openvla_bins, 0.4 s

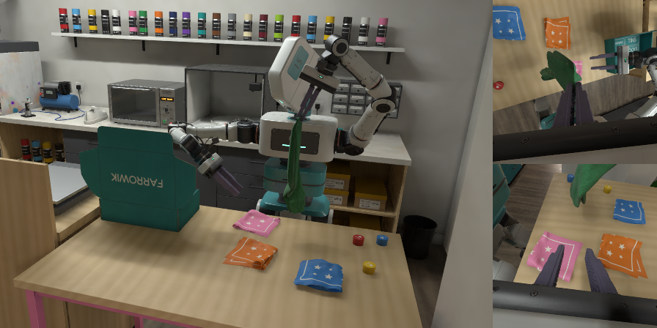R -35 102 1536, 71 70 3, -26 30 -92, 41. L 188 -164 1370, -40 84 38, -88 -46 11, 4. Base. Camera 747, 4 -95 -32

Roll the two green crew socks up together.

128 128 128 128 128 128 82 123 140 130 128 128 128 0 128 128 128
